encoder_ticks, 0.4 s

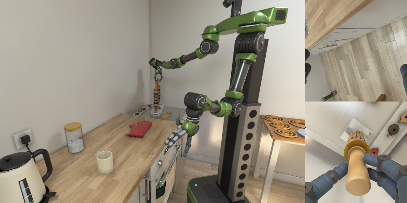R joints 58 62 36 -38 -113 -73, 379 -817 1207, 1 0 -100, 100 7 0, 21, tips 0 -19 144, 12 19 146, -12 18 146. L joints 26 14 99 0 -110 0, 583 462 1095, 61 29 -74, -66 -32 -68, 126, tips 0 75 145, 12 -74 147, -12 -74 147. Torso joints 825. Base. Camera 816 1083 1513, -18 -94 -28, -98 19 -1
2711,2753,2454,1617,759,1223,21,0,-19,144,12,19,146,-12,18,146,2344,2206,3170,2050,798,2047,126,0,75,145,12,-74,147,-12,-74,147,825,0,0,2048

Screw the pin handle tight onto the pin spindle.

2711,2756,2449,1615,756,1228,23,0,-20,144,12,20,146,-12,19,146,2344,2205,3171,2051,798,2046,126,0,75,145,12,-74,147,-12,-74,147,825,0,0,2048
